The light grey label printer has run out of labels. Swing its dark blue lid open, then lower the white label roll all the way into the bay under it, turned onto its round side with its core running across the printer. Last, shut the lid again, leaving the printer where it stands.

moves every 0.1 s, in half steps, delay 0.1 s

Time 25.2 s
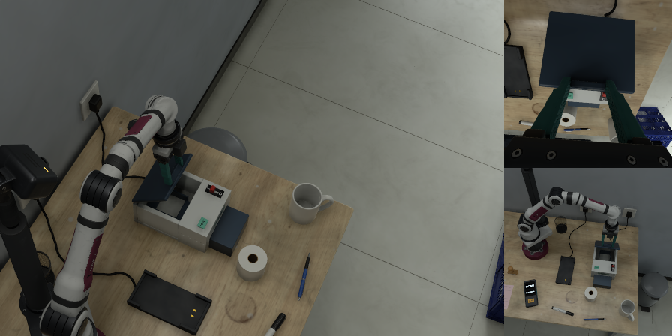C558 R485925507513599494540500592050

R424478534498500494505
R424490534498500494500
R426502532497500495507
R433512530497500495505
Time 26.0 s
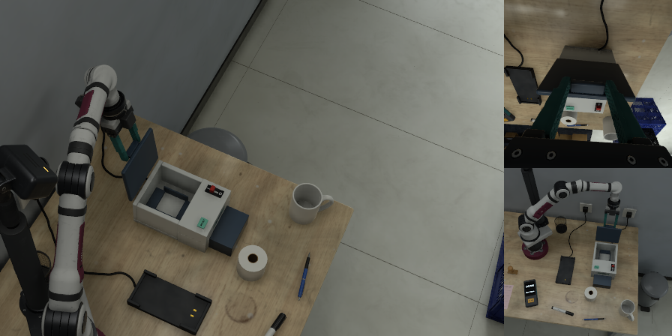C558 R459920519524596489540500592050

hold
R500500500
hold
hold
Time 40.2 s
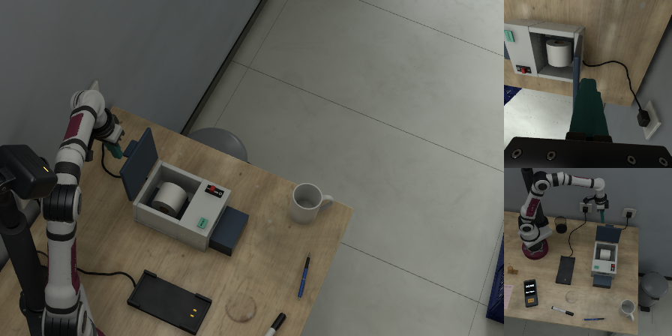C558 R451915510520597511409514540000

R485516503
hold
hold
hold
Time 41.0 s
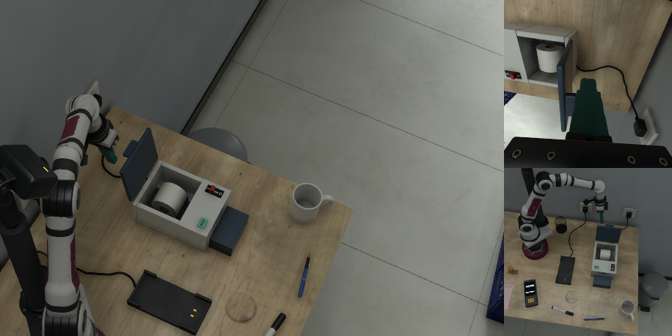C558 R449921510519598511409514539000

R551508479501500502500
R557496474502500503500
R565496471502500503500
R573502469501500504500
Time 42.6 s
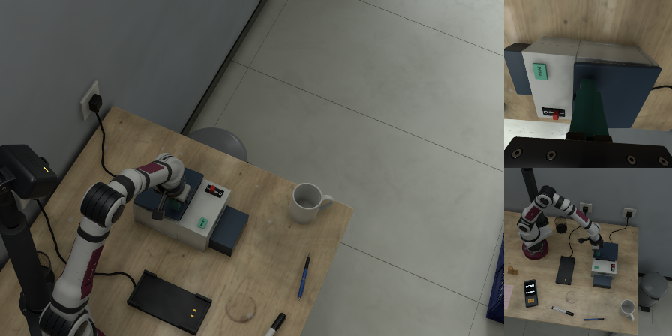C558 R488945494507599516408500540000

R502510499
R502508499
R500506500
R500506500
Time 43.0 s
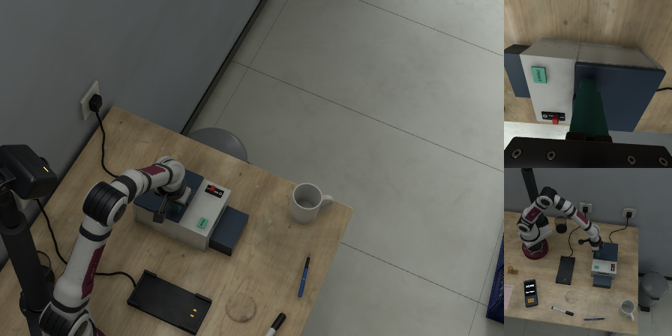C558 R489948493507598516408500540000

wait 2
R500494500
R499478498501500502515
R497452495
R493430490500500500540
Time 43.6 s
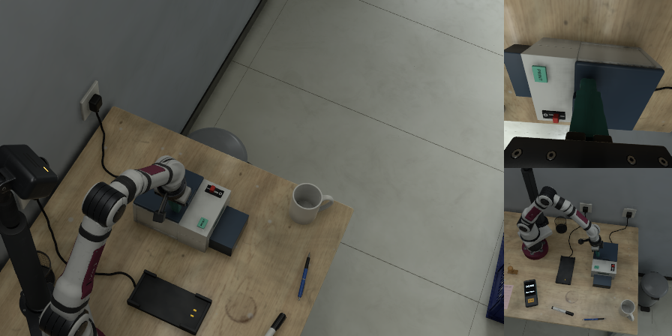C558 R489946493507598516408500540000

R488414482500500500532
R485406474500500500540
R483412471498500501532
R484426472498500501525
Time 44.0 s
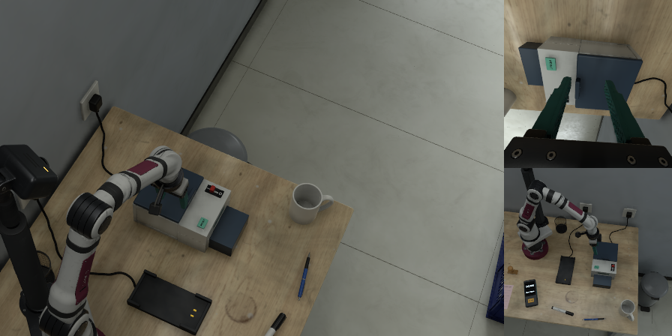C558 R486928489507598517408500540055

R488448482
R492470488
R496486493
hold
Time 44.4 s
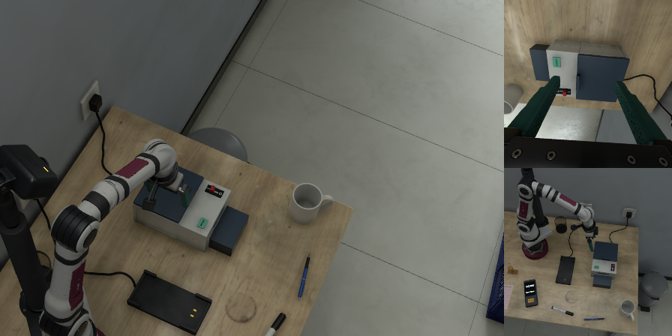C558 R484916485507598517408500540080

hold
hold
hold
hold
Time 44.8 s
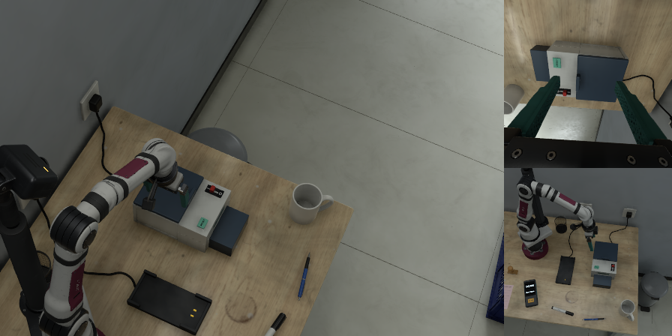C558 R483916485507598516408500540080

hold
hold
hold
hold
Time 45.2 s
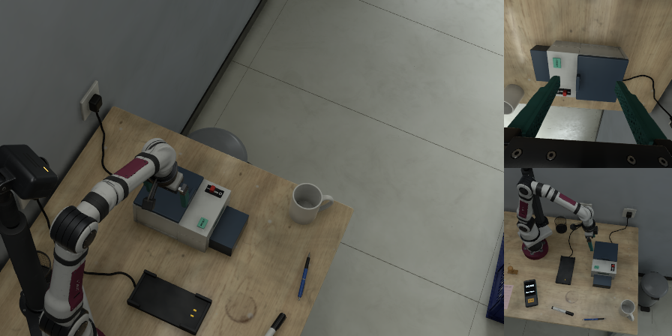C558 R483916485507598516408500540080

done
